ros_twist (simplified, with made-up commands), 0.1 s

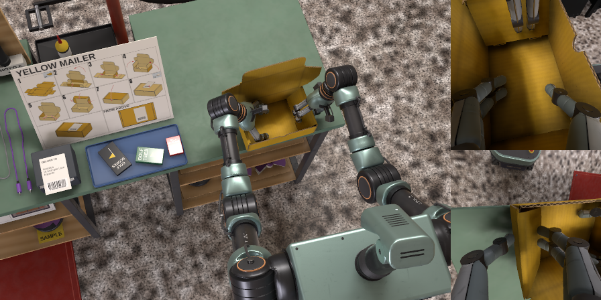R 593 -96 879, -2 28 -96, -9 96 28, 35, tips 0 -27 145, 12 26 147, -12 26 146. L 600 40 863, -1 -60 -80, -99 13 -9, 63, tips 0 41 145, 12 -39 146, -12 -39 147. Base. Camera -49 377 2583, 32 -11 -94, -22 -97 4

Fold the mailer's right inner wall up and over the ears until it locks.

right_twist: {linear: {x: -0.005, y: 0.002, z: -0.010}, angular: {x: -0.06, y: 0.00, z: -0.04}}
right_gripper: {position: 0.017}
right_thumb: {thumb_x: 0.000, thumb_y: 0.000, thumb_z: 0.000}
right_index: {index_x: 0.000, index_y: 0.000, index_z: 0.000}
right_middle: {middle_x: 0.000, middle_y: 0.000, middle_z: 0.000}
left_twist: {linear: {x: 0.000, y: 0.000, z: 0.000}, angular: {x: 0.00, y: 0.00, z: 0.00}}
left_gripper: {position: 0.074}
left_thumb: {thumb_x: 0.000, thumb_y: -0.012, thumb_z: 0.006}
left_index: {index_x: 0.000, index_y: 0.000, index_z: 0.000}
left_middle: {middle_x: 0.000, middle_y: 0.000, middle_z: 0.000}
cmd_vel: {linear: {x: 0.000, y: 0.000}, angular: {z: 0.00}}
